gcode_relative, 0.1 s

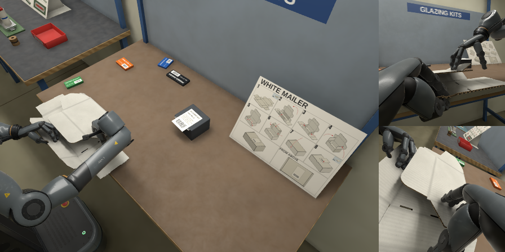R 445 -155 930, -16 5 -99, 22 98 1, 96, tips 17 -13 121, 29 107 123, 6 112 124, -18 107 121. L 298 3 901, 38 -69 -62, -87 -4 -49, 0, tips 17 -36 122, 24 -48 123, 6 -55 123, -14 -59 119. Base. Camera 284 -877 1811, 42 46 -78, 74 -68 0

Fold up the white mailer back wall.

T1 M100 (middle) 0.0 -1.7 1.1
